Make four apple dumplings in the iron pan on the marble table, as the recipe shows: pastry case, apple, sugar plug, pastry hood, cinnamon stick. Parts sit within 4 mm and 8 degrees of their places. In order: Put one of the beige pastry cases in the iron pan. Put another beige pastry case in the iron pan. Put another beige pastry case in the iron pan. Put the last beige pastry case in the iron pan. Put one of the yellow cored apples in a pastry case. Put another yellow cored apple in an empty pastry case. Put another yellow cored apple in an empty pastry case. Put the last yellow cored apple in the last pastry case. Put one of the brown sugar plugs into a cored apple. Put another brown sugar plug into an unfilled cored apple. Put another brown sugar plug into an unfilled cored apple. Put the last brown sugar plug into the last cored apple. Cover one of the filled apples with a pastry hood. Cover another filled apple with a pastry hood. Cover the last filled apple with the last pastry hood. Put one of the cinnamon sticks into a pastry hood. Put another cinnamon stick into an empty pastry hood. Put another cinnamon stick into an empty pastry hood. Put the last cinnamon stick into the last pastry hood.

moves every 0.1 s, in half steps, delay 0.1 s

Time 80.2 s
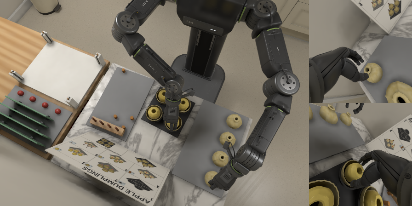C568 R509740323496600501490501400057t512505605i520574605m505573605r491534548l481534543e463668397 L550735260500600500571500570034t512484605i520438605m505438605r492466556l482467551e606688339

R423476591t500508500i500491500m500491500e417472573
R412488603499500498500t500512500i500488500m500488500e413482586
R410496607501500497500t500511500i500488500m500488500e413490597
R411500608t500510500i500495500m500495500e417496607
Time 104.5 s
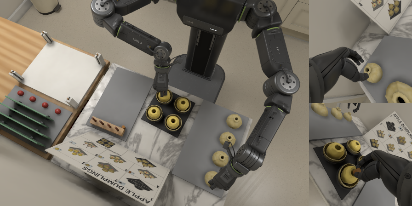C568 R499734357500600500490500400009t513528604i520550605m505550605r492535547l482534543e438672420 L550735260500600500571500570034t512484605i520438605m505438605r492466556l482467551e606687339

R499518503
R499512503t499513496i499495498r500501500l500501500
R499508503t499510497i499496499m500495498
Rt500503499i500499499m500498499l500499500
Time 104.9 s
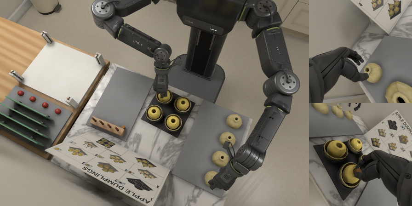C568 R499737357500600500490500400009t513528604i520550605m505550605r492536547l482535543e439674420 L550735260500600500571500570034t512484605i520438605m505438605r492466556l482467551e606687339

R501502502t501499500i500501500m500501500r500499500l500499500
Rt501499500i500501500m500501500
Rt500498500i500502500m500502500
Rt500498500i500502500m500503500
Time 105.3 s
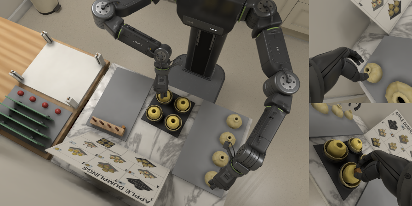C568 R499737357500600500490500400012t513527605i520551605m505551605r492535547l481534543e439674420 L550735260500600500571500570034t512484605i520438605m505438605r492466556l482467551e606687339

Rt500497500i500503500m500503500
Rt500497500m500503500
Rt500496500i500501500m500503500
hold
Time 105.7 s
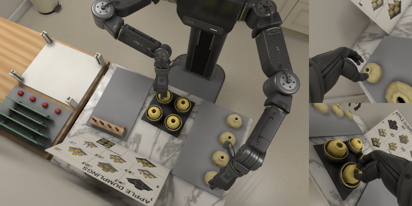C568 R499737357500600500490500400016t513525604i520554605m505554605r492535547l481534543e439675420 L550735260500600500571500570034t512484605i520438605m505438605r492466556l482467551e606687339

Rm500501500
R499492503t500501500m500499500
R499482503e499484503
R497468499498494501500m500500501r500500501l501500501e499474506
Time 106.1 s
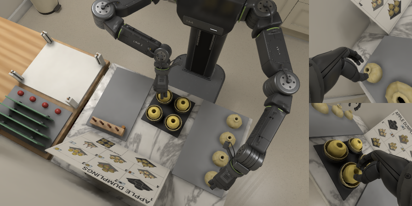C568 R499737357500600500490500400019t513523604i520554605m505555605r492535547l481534543e439674420 L550735260500600500571500570034t512484605i520438605m505438605r492466556l482467551e606687339

R492460495496486505500m500501500r500500503l500500503
R480456487495478508500r500499503l500499503
R466460477495472510500m500500499r500499505l500499505
R453470468493466512500
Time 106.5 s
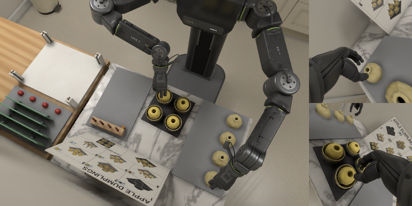C568 R497730355497600498499498400018t513524604i520554605m505555605r492534550l481534546e438670422 L550735260500600500571500570034t512484605i520438605m505438605r492466556l482467551e606687339

R447480463493464512500r500500503l501500503
R449490466493464512500r500500502
R458494472492470510500r500500502
R473496484494480506500
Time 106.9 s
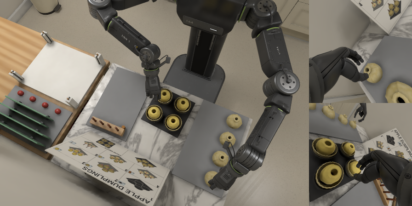C568 R489727349491599494520496402018t513524604i520554605m505555605r492534554l482533549e435667426 L550735260500600500571500570034t512484605i520438605m505438605r492466556l482467551e606687339

hold
R497498499498496501500
hold
hold
